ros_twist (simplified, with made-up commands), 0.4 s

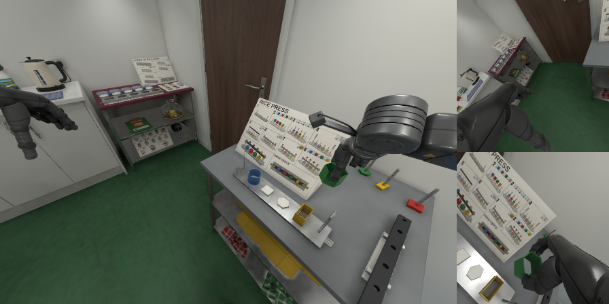R 406 -342 218, 0 -1 -100, 74 -67 1, 46, tips 15 15 124, 24 77 125, 6 77 126, -10 43 56, -22 42 51. L 472 370 324, 0 0 -100, -100 0 0, 96, tips 15 12 123, 21 -106 124, 4 -106 125, -13 -107 122, -28 -104 102. Base. Head -6 33. Camera 134 -9 525, 78 -8 -62, -10 -100 1

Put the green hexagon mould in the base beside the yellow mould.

right_twist: {linear: {x: 0.080, y: 0.176, z: -0.082}, angular: {x: -0.03, y: 0.01, z: -0.22}}
right_gripper: {position: 0.032}
right_thumb: {thumb_x: 0.001, thumb_y: -0.003, thumb_z: 0.000}
right_index: {index_x: 0.000, index_y: 0.000, index_z: 0.000}
right_middle: {middle_x: 0.000, middle_y: 0.000, middle_z: 0.000}
right_ring: {ring_x: 0.000, ring_y: 0.000, ring_z: 0.000}
right_little: {little_x: 0.000, little_y: 0.000, little_z: 0.000}
left_twist: {linear: {x: 0.002, y: 0.003, z: -0.002}, angular: {x: 0.00, y: 0.00, z: 0.00}}
left_gripper: {position: 0.096}
left_thumb: {thumb_x: 0.000, thumb_y: 0.000, thumb_z: 0.000}
left_index: {index_x: 0.000, index_y: 0.000, index_z: 0.000}
left_middle: {middle_x: 0.000, middle_y: 0.000, middle_z: 0.000}
left_ring: {ring_x: 0.000, ring_y: 0.000, ring_z: 0.000}
left_little: {little_x: 0.000, little_y: 0.000, little_z: 0.000}
cmd_vel: {linear: {x: 0.000, y: 0.000}, angular: {z: 0.000}}
head: {pan: 0.00, tilt: 0.00}
